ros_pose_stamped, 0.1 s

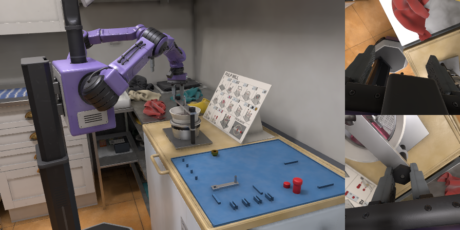R 528 73 183, 0 0 -100, -75 66 0, 29. L 469 381 292, 0 0 -100, 71 -71 0, 94. Base. Camera -130 -1189 567, 42 85 -32, 89 -45 -5
right_pose: {position: {x: 0.5276, y: 0.0728, z: 0.1829}, orientation: {x: 0.409, y: -0.912, z: 0.001, w: 0.000}}
right_gripper: {position: 0.0285}
left_pose: {position: {x: 0.4695, y: 0.3807, z: 0.2918}, orientation: {x: -0.923, y: -0.384, z: 0.001, w: 0.001}}
left_gripper: {position: 0.0940}
base: {forward: 0.0000, left: 0.0000, turn_left: 0.000}

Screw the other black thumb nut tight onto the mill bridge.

right_pose: {position: {x: 0.5281, y: 0.0741, z: 0.1837}, orientation: {x: 0.413, y: -0.911, z: -0.001, w: 0.001}}
right_gripper: {position: 0.0005}
left_pose: {position: {x: 0.4697, y: 0.3810, z: 0.2916}, orientation: {x: -0.923, y: -0.384, z: 0.001, w: 0.001}}
